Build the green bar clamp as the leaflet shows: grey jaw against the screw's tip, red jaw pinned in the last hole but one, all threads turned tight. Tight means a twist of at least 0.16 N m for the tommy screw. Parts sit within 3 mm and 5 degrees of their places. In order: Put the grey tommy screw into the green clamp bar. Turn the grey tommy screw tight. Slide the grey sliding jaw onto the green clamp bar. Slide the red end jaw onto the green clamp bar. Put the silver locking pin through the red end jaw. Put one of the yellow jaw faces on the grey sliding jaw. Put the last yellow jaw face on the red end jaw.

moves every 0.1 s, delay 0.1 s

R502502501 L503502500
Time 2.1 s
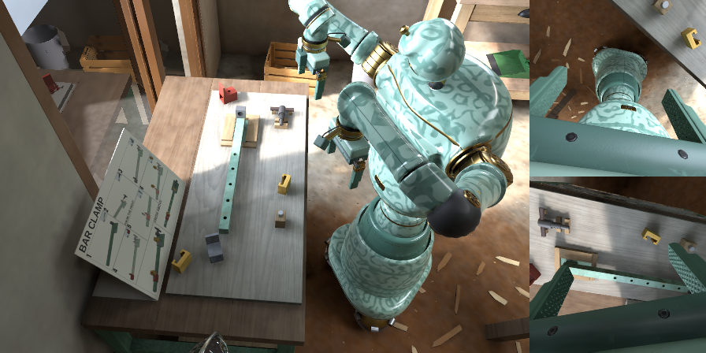C552 R535703497498600502534502406110e540672566 L552704419500600500464500593110e599662362

R504496499 L503496503e494499505
R504489499e500486493 L503489503500500500500e498488507
R504481500500500501500e503476494 L503482502e500480509
R504478500e502474493 L503479502e500478509
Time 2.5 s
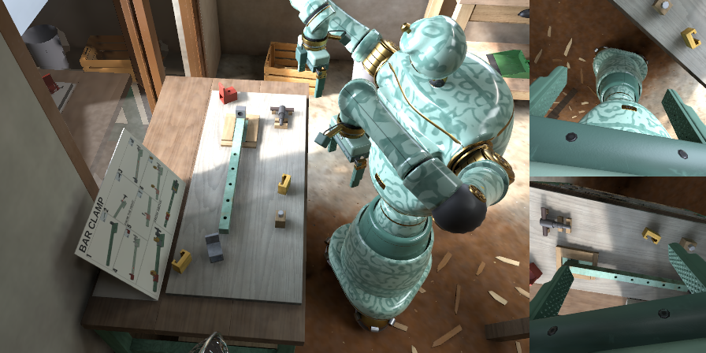C552 R536697497498600502534502406110e542666567 L552698419500600500464500593110e602656364

R503482499e499478492 L502482502e497481508
R501489499e497485491 L501490501e494489507
R501497499500500499500e495495491 Le492498505
L501501501
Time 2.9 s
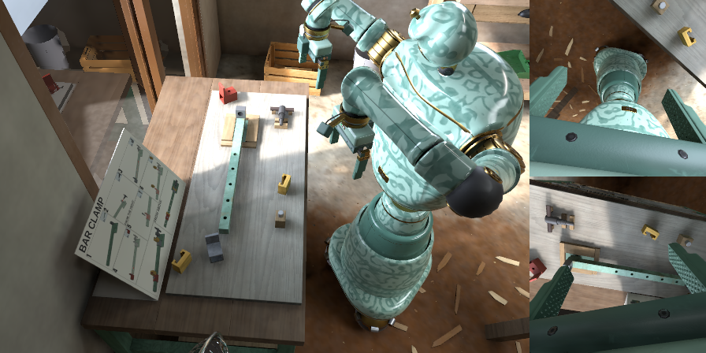C552 R535694497499600502534502406110e544659567 L552694419500600499464500593110e604649365

hold
R503499500499500500500
hold
B500497498
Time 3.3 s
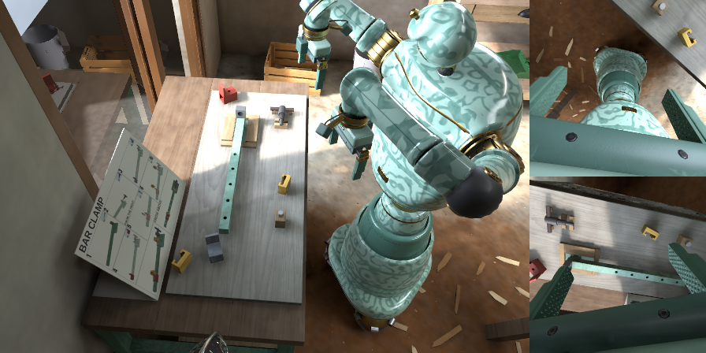C552 R535693497499600501534502406110e544659567 L552694419500600500464500593110e604649365

B500489492
B500481486
B500480485
B500488490
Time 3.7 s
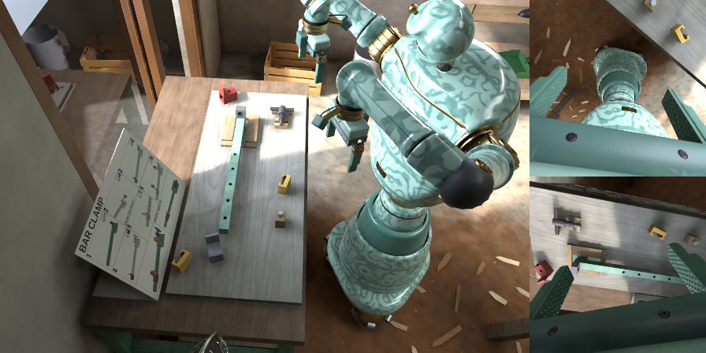C552 R535693509498600501531501405110e545659576 L549693431499600499468501595110e597649372

B500491492
B501489484
B501485481
L491503501 B501483487
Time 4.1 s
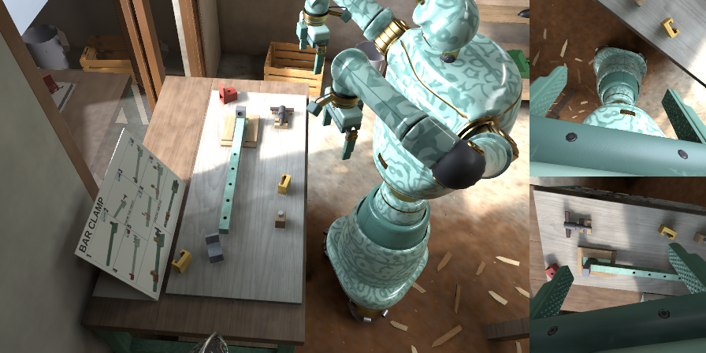C552 R534693514499600502527502404110e545659583 L544695436500600500471500596110e589650380

B500488494
B500486494
B501480489
B501478486
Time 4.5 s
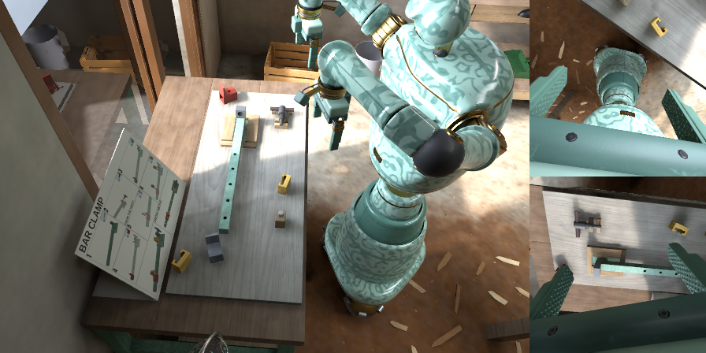C552 R533693523499600502524502403110e545659591 L541695444499600500474500596110e584650387

B501484490
B501490494
B503487491
B506476482
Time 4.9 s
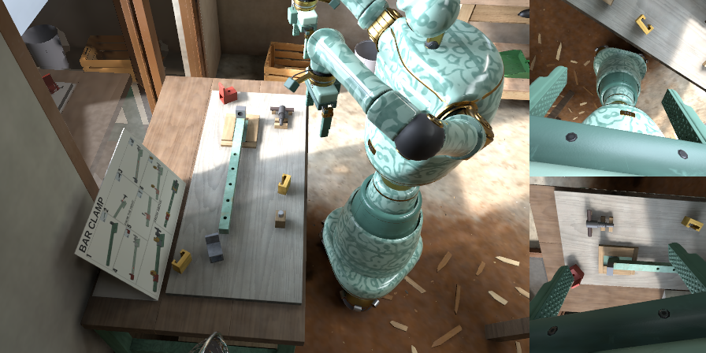C552 R531693532499600502522502402110e546659600 L537695453500600500477500597110e578650395

B509465473
B510455466
B512448461
B513443457
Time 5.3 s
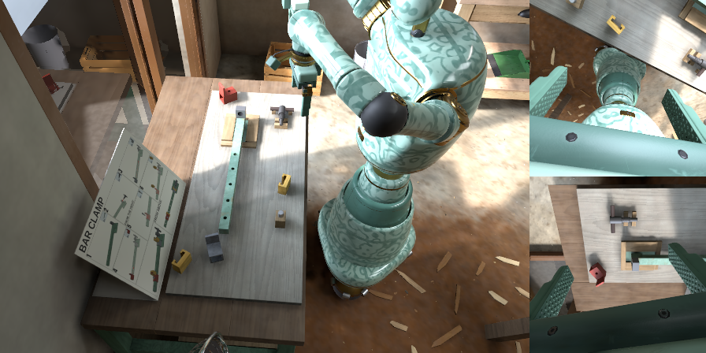C552 R526694560499600501512501401110e548659624 L524695481500600500486500599110e560650418

B513441455
B513442456
B512445458
B511451463
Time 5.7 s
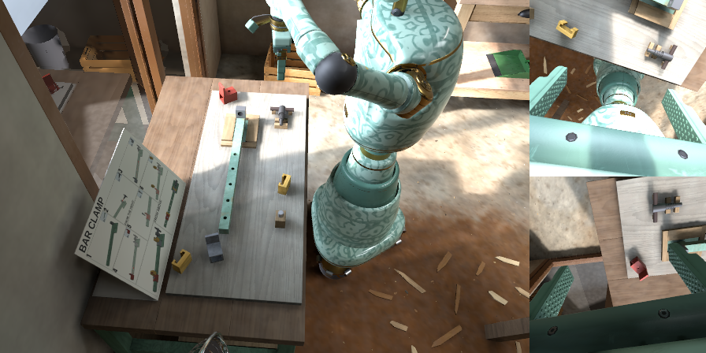C552 R524694597499600501499501400110e555659657 L512695518500600499499501600110e540650451

B509460470
B507471478
B504483487
hold
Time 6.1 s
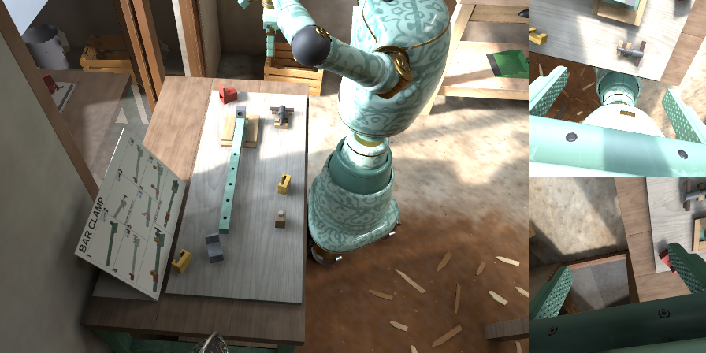C552 R525694616499600501492501400110e560659674 L508695539500600499506501600110e531650469

R501499496
hold
hold
hold
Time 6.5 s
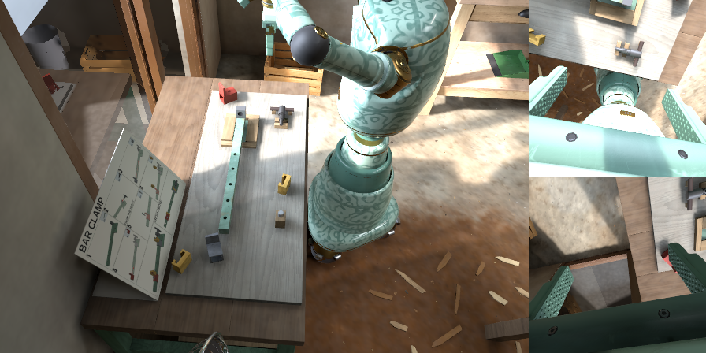C552 R526694616499600501492501400110e560659674 L508695538500600500506500600110e531650469

hold
hold
hold
hold
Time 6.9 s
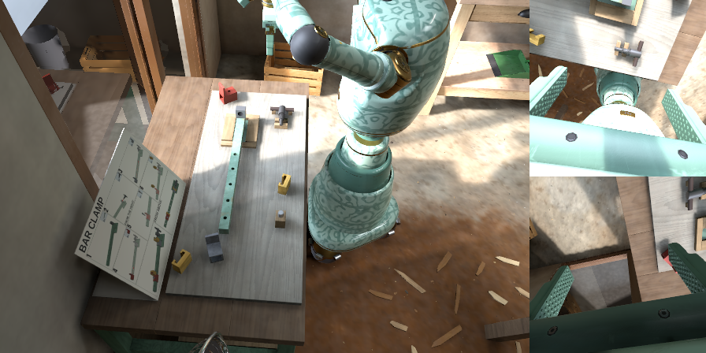C552 R526694615499600502492502400110e560659674 L508695538500600500506500600110e531650469

hold
R500506495500503500460 L500504495500498500500
R500514489500508500460 L499511488500495500500
R498525480500514500460 L497521478500491500500
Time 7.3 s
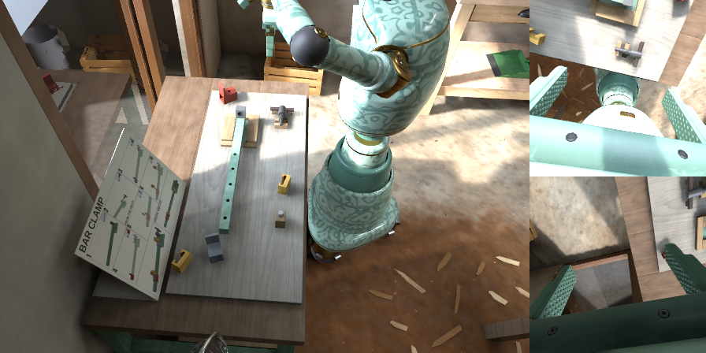C552 R526697613499600502486502401072e558661674 L508697536500600500503500600110e531651467

R497535472500519500476 L496529471500487500500
R497541468499523500500 L496534466501485500500
R497543466499524500500 L496536464501485500500
R497544466499524501500 L496536463500484500500
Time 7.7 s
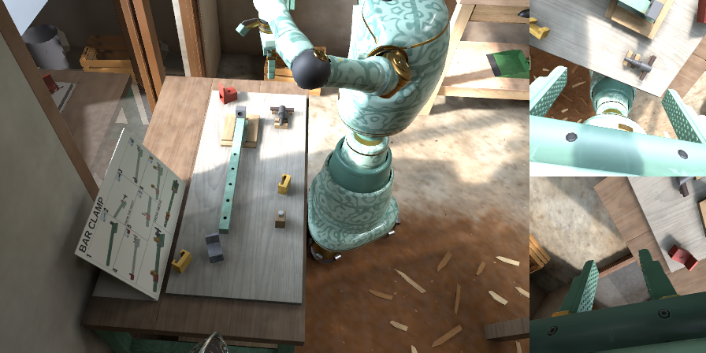C552 R524714600500600502456502410048e546669667 L506711522500600501482499598110e533661453

R497544466499524501500 L496536463500484499500
R497544465499525500500 L496536464500484500500
R497544465499525500500 L496536463500484500500
R497544465499525501500 L495536463500484500500
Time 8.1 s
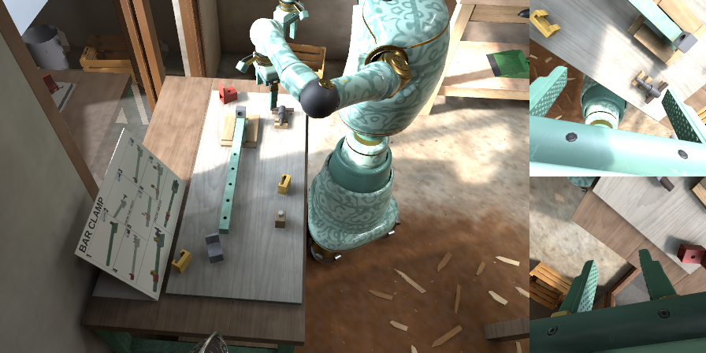C552 R523733586500600501427501432048e534681656 L504727506500600501458499591110e539672441

R497544466499525501500 L495536464500484500500
R497545466499524500500e484539470 L496535466500485500500
R497544466499524500500e487540468 L497531469500486500500
R497544465500525501500e490538467 L498523476499489500500
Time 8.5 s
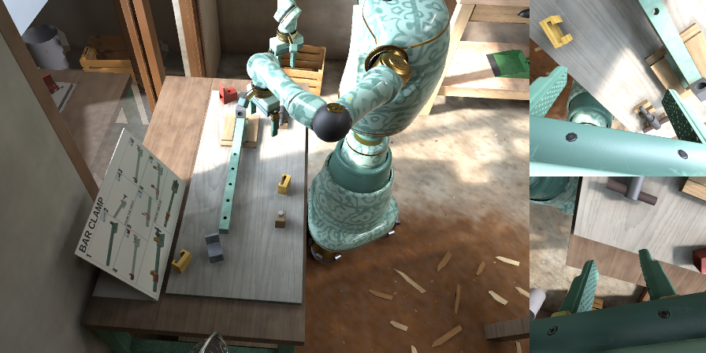C552 R521752571501600501407501463048e526696642 L502742491501600501439499579110e546681432

R497544466500525501500 L498514485499493500500
R497543467499524501500 L499506493
R497540470499522501500
R497530477499516501500
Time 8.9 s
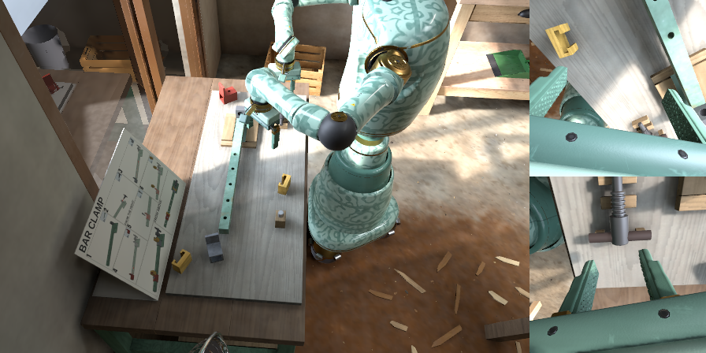C552 R520772555500600501400500500048e525711628 L501747486501600500434500575110e548683430

R498518486500510501500
R499509494500505501500
hold
R500500500
